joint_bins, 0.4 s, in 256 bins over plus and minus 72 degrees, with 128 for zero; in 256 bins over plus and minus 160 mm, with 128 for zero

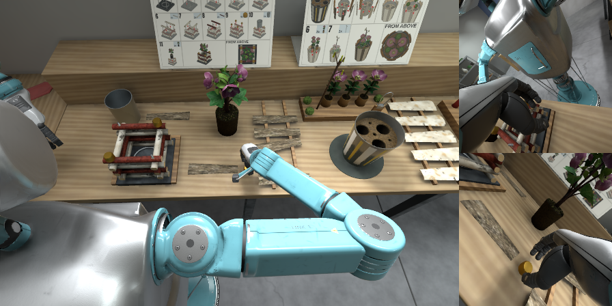R joints 106 96 -127 130 44 -40 45, 375 -372 42, 0 0 -100, 99 16 0, 40, tips 15 19 124, 24 74 125, 6 74 125. L joints 119 51 -107 103 140 -85 -86, 380 198 233, 0 1 -100, 68 73 0, 36, tips 15 -22 124, 24 -72 126, 6 -72 125. Torso joints 321. Base. Camera -15 -300 787, 51 -1 -86, -3 -100 -1

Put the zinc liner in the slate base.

124 124 123 124 117 134 138 83 128 131 128 128 125 128 128 125 128 128 128 128 128 128 128 128 95 128 128 128 128 128 128 128 128 128 128 128 128 128
